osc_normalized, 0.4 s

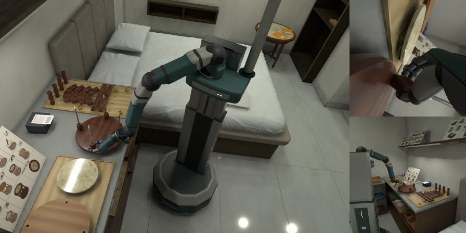R 520 -454 850, 11 -88 -47, 99 13 0, 29, tips 14 25 124, 24 68 125, 6 68 126. Base. Camera 1148 271 2048, -66 -26 -71, -46 88 11

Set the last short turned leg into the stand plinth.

[0.000, 0.000, 0.000, 0.000, 0.000, 0.000, 0.18, 0.004, -0.056, 0.002, 0.002, 0.048, 0.002, 0.000, 0.049, 0.003, 0.000, 0.000, 0.000]
